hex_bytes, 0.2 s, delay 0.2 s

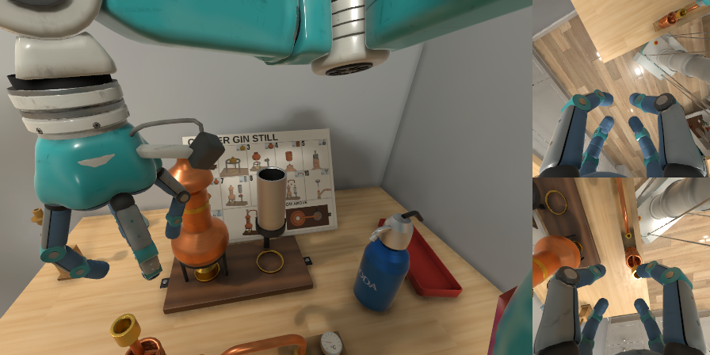R -132 175 162, 1 100 0, -73 1 -68, 55, tips 0 -34 123, 34 0 123, 0 34 123, -34 0 123. L -383 -29 15, -1 100 0, 86 1 51, 32, tips 0 23 123, 22 0 123, 0 -23 123, -23 0 123. Base. Head -40 30. Camera 471, 0 50 86, 100 0 0

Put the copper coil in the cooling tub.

8148648E58008008008F7800800800800800800800800800800800800800800800800800800BEB800800800800800800800800800800800800800800800800800
